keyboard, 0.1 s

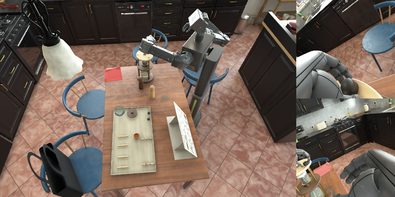R 377 1068 1620, -53 50 -68, -79 0 62, 27, tips 13 20 105, 18 59 106, 3 59 106, -11 60 102, -23 61 92. L -11 1170 1452, 0 100 -1, 43 -1 -90, 27, tips 15 -19 104, 20 -59 105, 4 -58 105, -9 -35 48, -18 -35 44. Base. Camera 1516, 0 81 58, 100 0 0

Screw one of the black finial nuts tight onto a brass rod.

L> q10 z4 middle 1 1 0 ring 0 0 2
